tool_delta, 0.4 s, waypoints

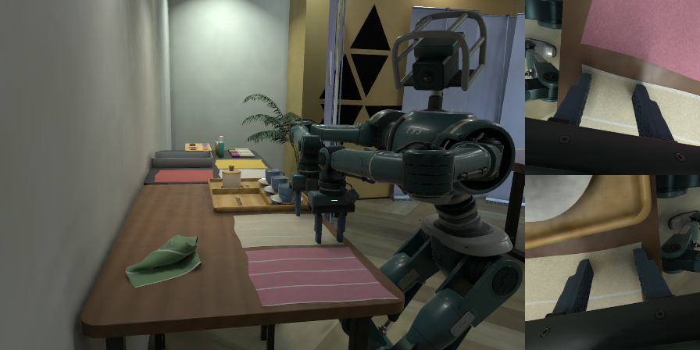R 147 372 1212, -1 100 1, 98 0 18, 46. L 181 372 988, 0 100 0, -98 0 -18, 47. Base. Camera 1185, 0 21 98, 100 -2 0

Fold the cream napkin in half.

R500500502500500500501 L500500501500500501497 B500500500
